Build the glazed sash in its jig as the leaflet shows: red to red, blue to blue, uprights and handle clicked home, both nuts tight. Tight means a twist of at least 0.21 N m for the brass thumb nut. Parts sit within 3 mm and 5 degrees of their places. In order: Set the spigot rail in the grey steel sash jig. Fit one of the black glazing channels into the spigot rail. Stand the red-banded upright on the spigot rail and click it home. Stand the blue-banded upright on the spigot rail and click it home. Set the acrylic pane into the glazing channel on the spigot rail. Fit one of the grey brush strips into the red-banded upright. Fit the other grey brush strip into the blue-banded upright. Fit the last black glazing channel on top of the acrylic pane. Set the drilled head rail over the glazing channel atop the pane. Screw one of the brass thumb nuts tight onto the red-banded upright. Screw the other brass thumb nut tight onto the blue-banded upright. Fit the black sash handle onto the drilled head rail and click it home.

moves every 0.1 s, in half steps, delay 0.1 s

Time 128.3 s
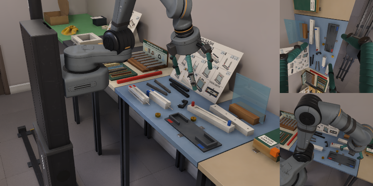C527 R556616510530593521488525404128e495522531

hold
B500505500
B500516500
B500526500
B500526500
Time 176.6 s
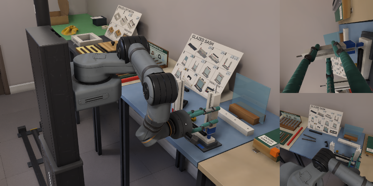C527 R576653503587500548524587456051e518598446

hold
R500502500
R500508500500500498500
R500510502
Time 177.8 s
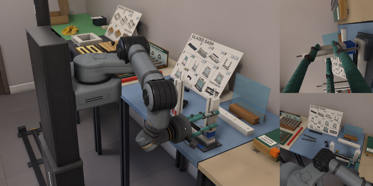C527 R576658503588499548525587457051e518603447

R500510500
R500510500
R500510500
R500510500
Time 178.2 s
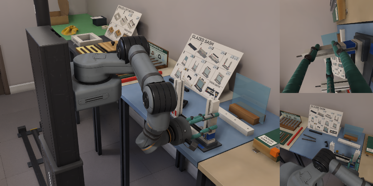C527 R576660503588499548525587457051e518606447

R500510500
R500512500
R502500500
hold
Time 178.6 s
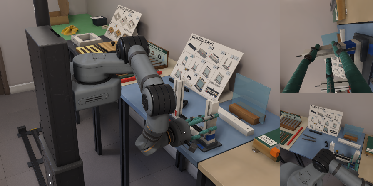C527 R576661503588497548526587457051e518608447

hold
hold
hold
hold
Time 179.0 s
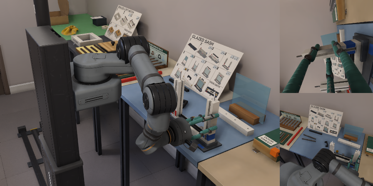C527 R576661503588499548525587457051e518607447

hold
R500506500
R500510500
R500512500
R502514500
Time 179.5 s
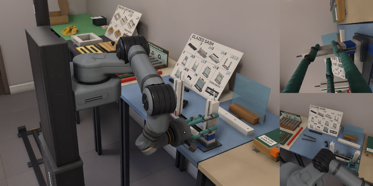C527 R576661503588498548526587457051e518607447

R502516500
hold
R504516503
R504516503
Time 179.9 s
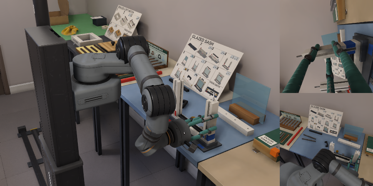C527 R575661503588497548526587457051e518608447

hold
hold
R504502501
R504502503497498504516
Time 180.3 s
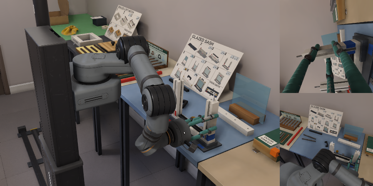C527 R576661503588498548526587457051e518608447

hold
R498502500
hold
hold
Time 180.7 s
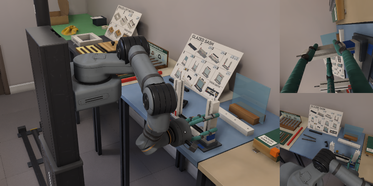C527 R576661503587499549525587457067e518607447

hold
R498500498
R483500491
R467500482
R458498476
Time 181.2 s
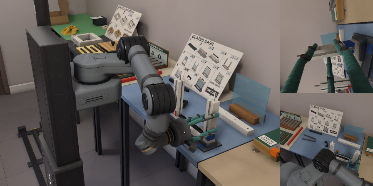C527 R574661503587499549525586456068e516607446

R458496476
R465496481
R476496487
R487498494
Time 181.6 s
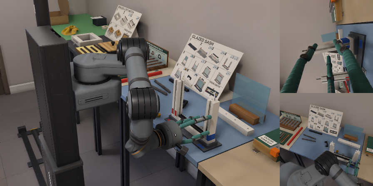C527 R566660498588499548525587457068e504607439

hold
hold
hold
B500504500
